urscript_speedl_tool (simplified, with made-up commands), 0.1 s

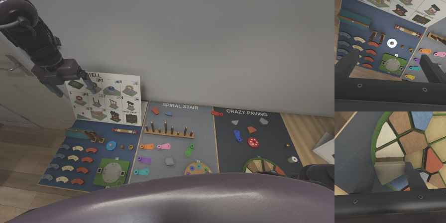R 528 657 25, 0 100 0, -73 0 68, 52. L -338 359 330, 0 100 0, 99 0 14, 110. Base. Head -8 56. Camera 705, 0 83 56, 100 0 0

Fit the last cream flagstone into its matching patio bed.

right: speedl(in_tool([0.001, -0.002, 0.003, 0.00, 0.00, 0.00]), a=5)
right: rq_move(157)
left: speedl(in_tool([0.004, 0.002, 0.001, 0.00, 0.00, 0.00]), a=5)
left: rq_move(0)
set_base([0.000, 0.000, 0.00])
set_head([0.00, 0.00])
